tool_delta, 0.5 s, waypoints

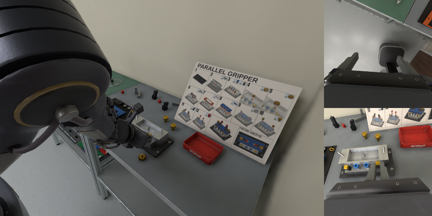R -39 424 470, 46 65 61, 77 5 -63, 11. L -651 264 671, 0 100 0, 91 0 -41, 110. Base. Camera 494, 2 53 85, 100 -4 0

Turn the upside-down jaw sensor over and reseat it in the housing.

R492498508497495496489 L500500500500500500500 B500500500
